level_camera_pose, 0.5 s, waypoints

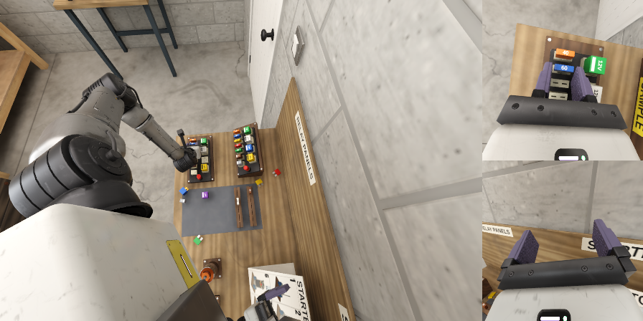R 117 512 -166, 83 -38 42, 38 -17 -91, 94. L -237 847 401, -6 71 70, 100 0 9, 35. Base. Head 56 69. Camera 905, 0 93 36, 100 0 0
R529628209583462542538483409094 L441712350494571570600500509035 B500500500 E500500

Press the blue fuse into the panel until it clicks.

L440708354 E499500
